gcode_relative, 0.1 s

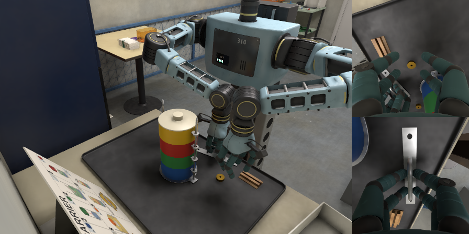R 311 113 38, 0 0 -100, -96 -28 0, 7, tips 18 -12 130, 19 11 130, -19 11 131, -19 -11 130. L 400 246 105, 0 0 -100, 96 -26 0, 36, tips 18 26 131, 19 -26 131, -19 -26 132, -19 26 131. Base. Camera 891 513 629, -57 -61 -55, -73 69 0

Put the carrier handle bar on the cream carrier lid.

T1 G91 G1 X0.0 Y0.0 Z0.0 A0.0 B0.0 C0.0 S1.9
T1 M100 (index) 0.0 -2.1 0.0
T1 M100 (middle) 0.0 -2.1 0.0
T1 M100 (ring) 0.0 2.1 0.0
T2 G91 G1 X0.0 Y0.0 Z0.0 A0.0 B0.0 C0.0 S36.5
